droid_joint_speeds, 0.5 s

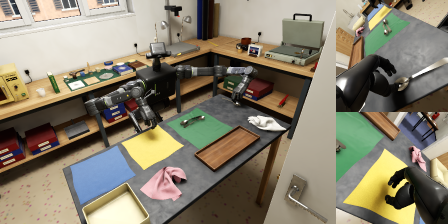R joints 108 78 -75 132 80 -86 53, 411 -295 82, -9 0 -100, 100 0 -9, 26, tips 15 26 124, 23 67 125, 6 67 125, -10 40 66, -21 39 60. L joints 93 56 -65 64 116 -100 -78, 535 375 50, 0 0 -100, 2 100 0, 25, tips 15 -26 124, 24 -66 125, 7 -66 125, -10 -40 66, -21 -39 59. Torso joints 175. Base. Camera 1325 -757 823, -71 46 -54, 58 81 -8

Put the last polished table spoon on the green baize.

[0.00, 0.00, 0.00, 0.00, 0.00, 0.00, 0.00, 0.73, 0.000, 0.000, 0.000, 0.000, 0.000, 0.000, 0.000, 0.000, 0.000, 0.000, 0.000, 0.000, 0.000, 0.000, 0.000, -0.01, 0.00, -0.08, -0.01, 0.03, 0.05, -0.06, 0.74, 0.000, 0.000, 0.000, 0.000, 0.000, 0.000, 0.000, 0.000, 0.000, 0.000, 0.000, 0.000, 0.000, 0.000, 0.000, 0.001, 0.000, 0.000, 0.000]
